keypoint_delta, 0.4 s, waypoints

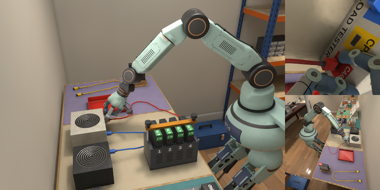R -182 699 1003, -52 85 -11, -82 -53 -21, 34, tips 0 28 102, 22 6 142, -25 -3 136. Base. Camera 757, -1 49 87, 100 2 0

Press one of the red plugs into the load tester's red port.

R512501506526508504509510501t500500500i509500500m500500500 B500500500
